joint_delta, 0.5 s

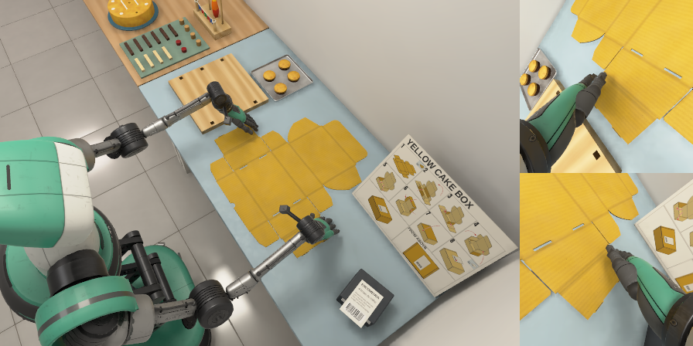R joints 58 11 -17 58 24 -82 -12, 656 -205 784, -25 -11 -96, 90 33 -27, 28, tips 56 104 74, 27 141 100, 5 154 102, -17 143 101, -40 123 85. L joints 54 23 -15 64 30 -88 -8, 620 307 788, -34 7 -94, -92 17 35, 30, tips 55 -104 74, 27 -143 96, 5 -154 102, -18 -145 98, -40 -120 88. Torso joints 209. Base. Camera 330 -482 1965, 22 43 -88, 88 -47 -1

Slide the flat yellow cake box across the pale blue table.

R476507502534500493506499i500503496m500499501r500502496 L478507504529502496507500m499501501r500501500l499498497 B500500500
